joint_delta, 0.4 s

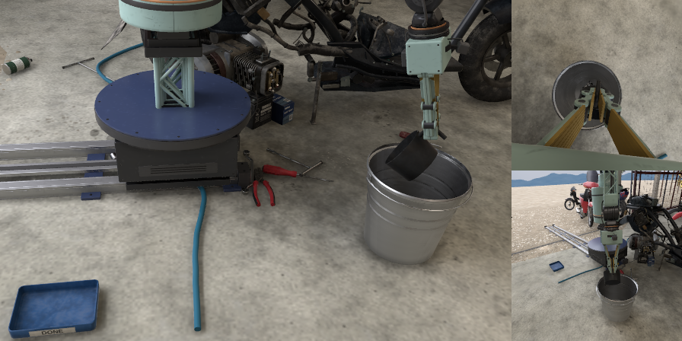R joints 39 73 109 -2 -17 -1, 617 -478 399, 22 -16 -96, -60 -80 0, 9. Torso joints 21. Base. Camera -52 -1490 1013, 18 81 -56, 98 -18 6

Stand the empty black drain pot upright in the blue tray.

R526481381464829479491
